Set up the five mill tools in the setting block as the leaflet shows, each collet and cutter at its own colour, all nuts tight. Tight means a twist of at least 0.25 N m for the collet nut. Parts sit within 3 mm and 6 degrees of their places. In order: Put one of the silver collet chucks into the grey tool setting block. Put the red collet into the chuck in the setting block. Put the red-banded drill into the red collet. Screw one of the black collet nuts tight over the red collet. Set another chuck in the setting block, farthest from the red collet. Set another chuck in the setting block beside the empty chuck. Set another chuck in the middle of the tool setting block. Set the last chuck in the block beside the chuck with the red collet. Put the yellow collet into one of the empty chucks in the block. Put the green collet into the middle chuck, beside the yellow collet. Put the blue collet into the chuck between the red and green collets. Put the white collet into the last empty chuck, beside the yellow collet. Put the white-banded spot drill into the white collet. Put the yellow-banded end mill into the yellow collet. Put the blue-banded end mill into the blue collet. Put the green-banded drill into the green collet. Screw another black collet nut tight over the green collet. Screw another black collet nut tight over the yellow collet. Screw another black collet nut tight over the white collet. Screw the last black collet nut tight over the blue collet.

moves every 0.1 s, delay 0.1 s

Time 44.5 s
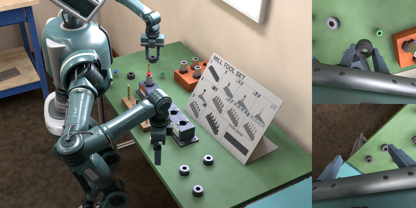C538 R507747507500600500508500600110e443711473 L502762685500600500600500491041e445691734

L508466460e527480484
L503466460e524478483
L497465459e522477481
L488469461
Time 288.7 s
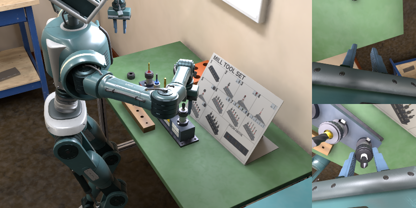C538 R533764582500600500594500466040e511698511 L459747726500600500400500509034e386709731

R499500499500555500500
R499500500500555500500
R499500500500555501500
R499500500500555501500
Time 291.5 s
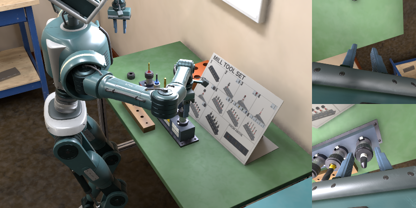C538 R533764582500600500543500410051e512698511 L459747726500600500400500509034e386709731

R500500500500445500500
R500500500501446500500
R500500500500446500500e500499500
R500500500500445500500
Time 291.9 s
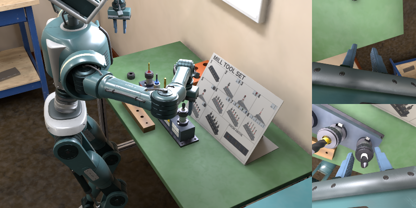C538 R532764582500600500595500470051e511698511 L459747726500600500400500509034e386709731

R500500500500445500500
R500501499500446500500
R500500500500446500500e500497501
R500500500500445501500
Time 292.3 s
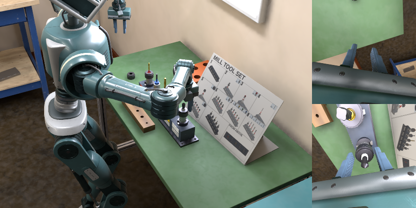C538 R532764582501600500587499549051e511698511 L459747726500600500400500509034e386709731

R500499500500445500500
R500500500500445500500
R500501500500445500500
R500500500500445500500e500497500
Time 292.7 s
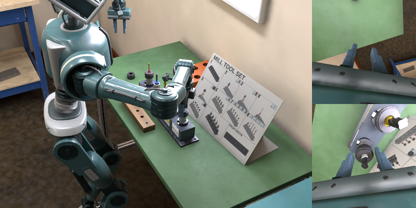C538 R532764582500600500522500598051e511698511 L459747726500600500400500509034e386710731

R500500500500446500500
R500500500499446500500
R500500500499454500500
R500500500500468500480
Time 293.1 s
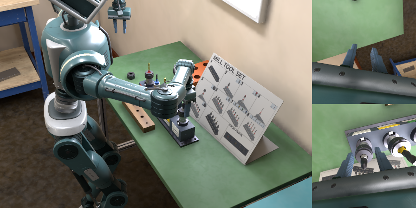C538 R532764582500600500445500584050e511698511 L459747726500600500400500509034e386709731

R500500500500494500500
R500500500500521500500
R500500500500540500500e500498500
R500500500500550500500
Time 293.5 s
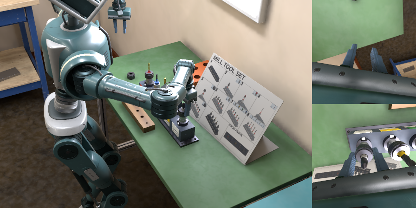C538 R533764582500600500449500586041e511698511 L459747726500600500400500509034e386709731

R500500500500554500500
R500500500500555500500
R500500500500555500500e500498500
R500500500500554500500
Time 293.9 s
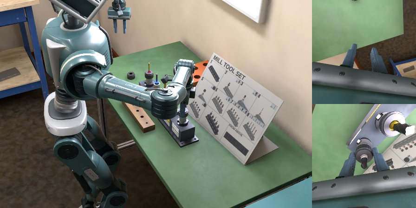C538 R533764582500600500527500596040e512698511 L459747726500600500400500509034e386709731

R500500500500554500500
R500500499500555500500
R499500499500555500500e500499501
R499500499500555500500
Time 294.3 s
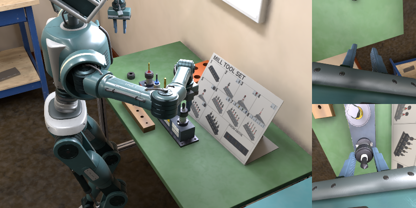C538 R533764582500600500589500546040e511698511 L459747726500600500400500509034e386709731

R499500499500555500500
R499500499499555500500
R499500499499555500500e500498501 Le499500500
R499500499500555500500
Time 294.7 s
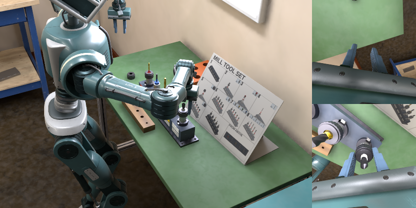C538 R533764582501600500594500466041e511698511 L459747726500600500400500509034e386709731

R499500499500555500500
R499500499500555501500
R499500500500555501500e500498500
R499500500499555501500
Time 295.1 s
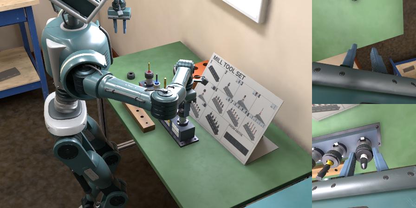C538 R533764582501600501538501407040e511699511 L459747726500600500400500509034e386709731

R499500500499554501500
R498500500500555500500
R498500500500555500500
R499500500500555500500e500499500
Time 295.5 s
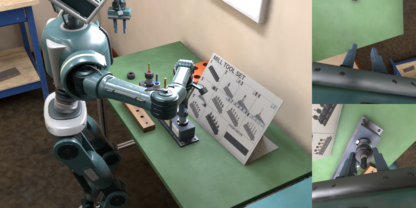C538 R533764582501600500457501410040e511698511 L459747726500600500400500509034e386709731

R499500500500554501500
R499500500500553501500
R499500500500545500500
R499500500500536500500
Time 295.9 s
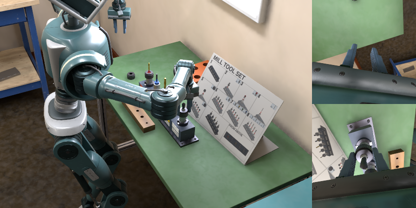C538 R533765582500600500406501467040e511699511 L459747726500600500400500509034e386709731

R499500500500520501500e500497500
R499500500500507501500
hold
hold
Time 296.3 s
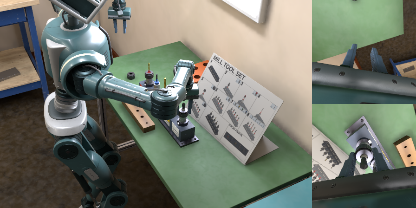C538 R533765582500600500400500492040e511698511 L459747726500600500400500509034e386709731

R499500501500486500510
R499500501500470500500
R499500500499457500500
R500500500499450500500
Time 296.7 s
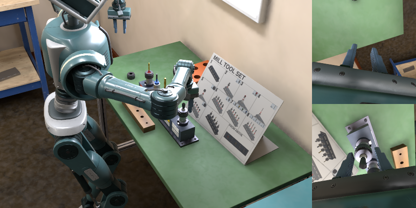C538 R532765582500600500407501463051e511698511 L459747726500600500400500509034e386709731

R500500500500447500500
R500500500500446500500e500497501
R500500500500446500500
R501499500500446500500
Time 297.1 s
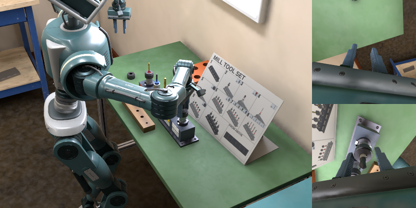C538 R532765582501600500461500408050e511698511 L459747726500600500400500509034e386709731

R501499500500446500500
R500500499500446500500
R500500500500446500500e500497500
R500500500500445500500
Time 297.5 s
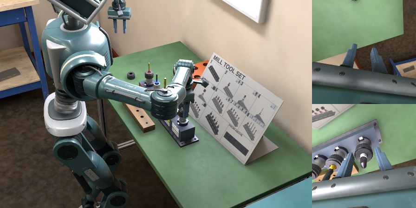C538 R532764582500600500541500409050e511699511 L459747726500600500400500509034e386710731

R500500500500446500500
R500501500500446500500
R500500500500446500500
R500500500500446500500e500498500
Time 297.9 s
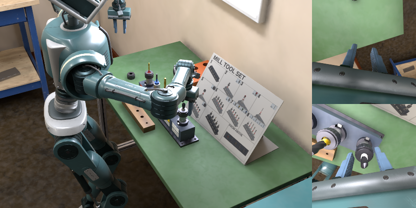C538 R532765582500600500595500468050e511698511 L459747726500600500400500509034e386709731

R500500500500446500500
R500500500500446500500
R500500500500446500500
R500500500500446500500
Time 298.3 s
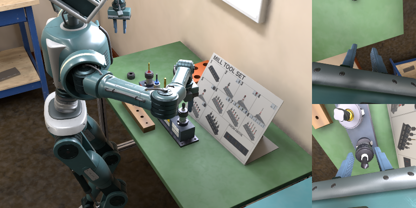C538 R532765582500600500588499547050e511698511 L459747726500600500400500509034e386709731

R500500500500445500500e500497501
R500500500500445500500
R500499500499446500500
R500499500500446500500
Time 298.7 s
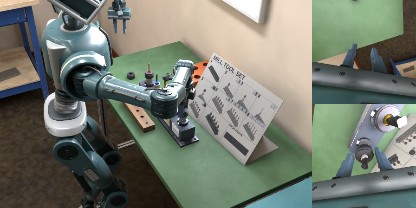C538 R532764582500600500526499597050e511698511 L459747726500600499400500509034e386710731

R500501500500446500500e500497500
R500501500500447500500
R500500500500454500500
R500500500500467500480
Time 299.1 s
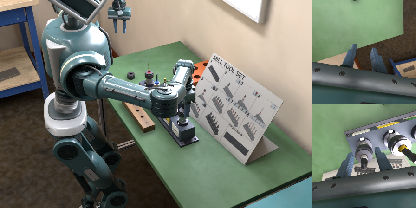C538 R532765582500600500449500586050e511697511 L459747726500600500400500509034e386709731

R500500500500495500500
R500500500500521500500
R500500500500540500500
R500500500500551500500
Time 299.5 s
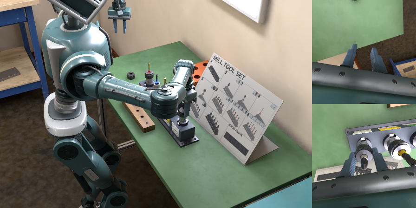C538 R532765582500600501453500588040e511698511 L459747726500600500400500509034e386710731

R500500500500555500500e500498500
R500500500500555500500
R500500500500555500500
R500500500500555500500
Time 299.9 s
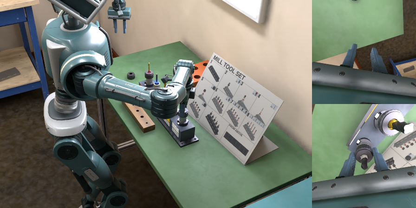C538 R532765582500600500533499595040e511698511 L459747726500600500400500509034e386709731

R500500499500554500500e500499500
R500500499500555500500
R500500499500555500500
R499500499500555500500
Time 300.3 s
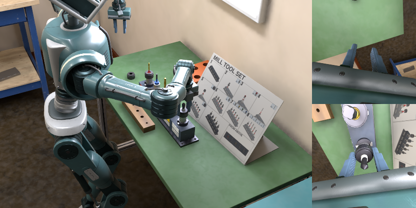C538 R533765582501600500591499541040e511698511 L459747726500600500400500509034e386709731

R499500499500555500500e500497501
R499500499500555501500
R499500499500556501500
R499500499500553501500
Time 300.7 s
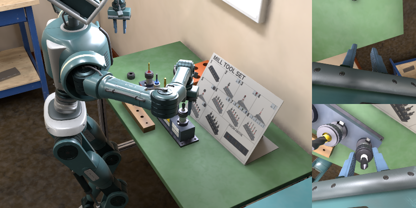C538 R533765582501600500591500459040e511698511 L459747726500600499400500509034e386710731

R499500499500545500500
R498500499500537500500
R499500500500528501500
R499500500500521501500
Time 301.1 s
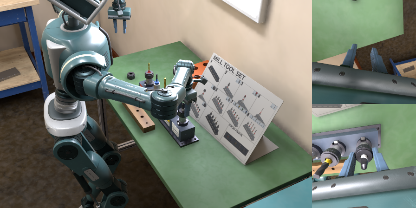C538 R533765582501600501550500413040e511699511 L459747726500600500400500509034e386710731

R498500500500519501500
R498500500500518500500e500497500
R498500500500518501500
R498500500500518501500
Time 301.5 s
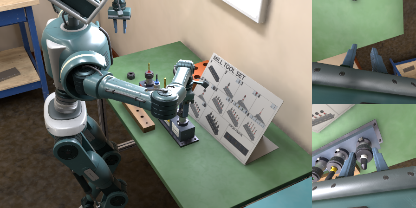C538 R533765582501600500523500403040e511698511 L459747726500600500400500509034e386709731

R498500500500519501500
R498500500500519501500
R498500500500518501500
R498500500500518501500
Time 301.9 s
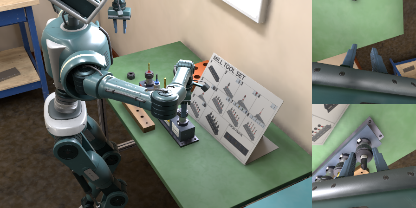C538 R533765582501600500495500400040e511698511 L459747726500600500400500509034e386709731

R498500500500514501500
R498500500500509501500
R500500500500498500500
R500500500500496500500
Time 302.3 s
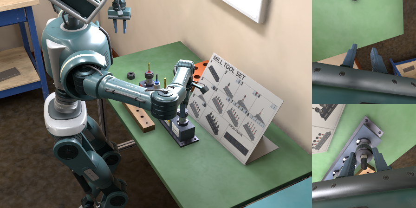C538 R533765582501600500480500402041e511699511 L459747726500600500400500509034e386709731

hold
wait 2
R500500500500500500514
hold
hold
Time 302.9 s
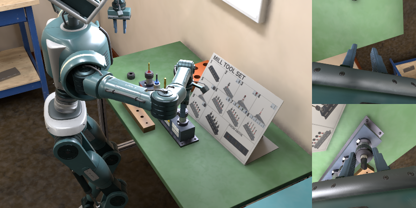C538 R533765582500600500483500401043e511699511 L459747726500600500400500509034e386709731

hold
R500497500 L500501499500499500524
R500488500 L502504495500496500500
R500477500 L504508491500493500500
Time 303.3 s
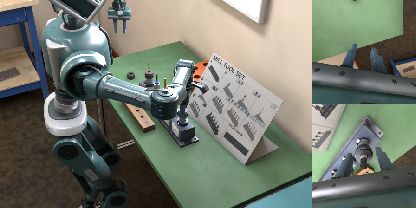C538 R533764582500600500483500401054e511699511 L459747726500600500400500508038e386709731

R500467500 L506513485500488500500
R499463497 L507517481500484500500
R494467484500499500500 L508519480500483500500
R489475469 L509519479500483499500
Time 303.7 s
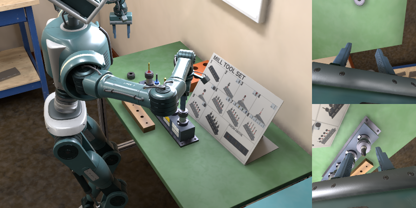C538 R533751582501600500483500401054e510694510 L461753720500600500400500491058e388708732

R486484458500499500500 L509518478500483499500
R484491453500498500500 L508519479500482500500
R483495451499498501500 L508519480500482500500
R483496450499499501500 L508520480500482499500
